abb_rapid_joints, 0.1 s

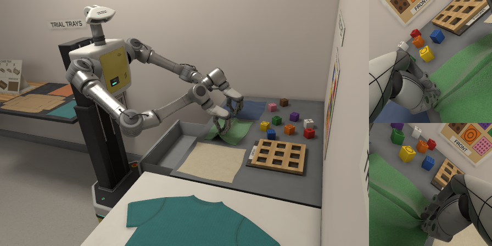R joints 53 24 -51 86 25 -78 57, 756 -57 838, 2 0 -100, 100 6 2, 0, tips 16 35 134, 25 51 135, 5 51 135, -11 51 131. L joints 49 31 -46 89 30 -73 46, 763 133 839, 2 0 -100, -99 14 -2, 0, tips 18 -47 132, 26 -52 135, 6 -47 133, -11 -51 131. Torso joints 677. Base. Camera 1135 -1184 1528, -41 78 -47, 91 41 -11
T_ROB_R: MoveAbsJ [53.4,23.7,-51.5,85.8,24.7,-77.5,56.9], vmax, fine, tool0;
T_ROB_R: g_MoveTo 0.0;
T_ROB_R: Set_thumb [16.0,34.6,133.7];
T_ROB_R: Set_index [25.1,50.9,134.6];
T_ROB_R: Set_middle [5.3,50.8,134.8];
T_ROB_R: Set_ring [-11.1,51.2,130.9];
T_ROB_L: MoveAbsJ [49.5,30.9,-46.2,88.7,29.9,-72.8,46.1], vmax, fine, tool0;
T_ROB_L: g_MoveTo 0.0;
T_ROB_L: Set_thumb [18.1,-46.5,131.7];
T_ROB_L: Set_index [25.6,-51.8,135.0];
T_ROB_L: Set_middle [6.2,-47.2,133.4];
T_ROB_L: Set_ring [-11.4,-51.1,131.3];
Set_torso [676.5];
Set_base [0.0,0.0,0.0];

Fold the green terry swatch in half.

T_ROB_R: MoveAbsJ [54.0,24.2,-50.7,87.3,25.7,-79.2,56.4], vmax, fine, tool0;
T_ROB_R: Set_thumb [19.8,70.6,117.4];
T_ROB_R: Set_index [18.5,31.1,124.0];
T_ROB_R: Set_middle [5.4,40.2,128.8];
T_ROB_R: Set_ring [-11.1,51.1,130.8];
T_ROB_L: MoveAbsJ [49.9,31.4,-45.5,90.6,30.5,-75.0,46.6], vmax, fine, tool0;
T_ROB_L: Set_thumb [21.6,-75.1,116.5];
T_ROB_L: Set_index [18.5,-31.0,124.4];
T_ROB_L: Set_middle [5.2,-39.8,128.7];
T_ROB_L: Set_ring [-11.4,-51.3,131.4];
Set_base [-0.1,-0.2,0.0];
